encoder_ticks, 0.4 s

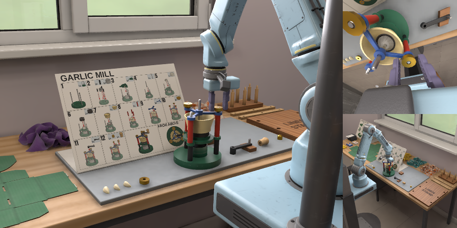R joints -12 24 -13 126 2 35 -12, 455 8 946, 0 0 -100, -12 -99 -1, 36. Torso joints 532. Base. Camera -412 693 1252, 81 -50 -29, -52 -85 1
1913,2325,1897,3483,2073,2449,1911,36,532,0,0,2048

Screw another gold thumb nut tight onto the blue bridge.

2054,2305,2061,3511,1946,2430,1465,36,532,0,0,2048
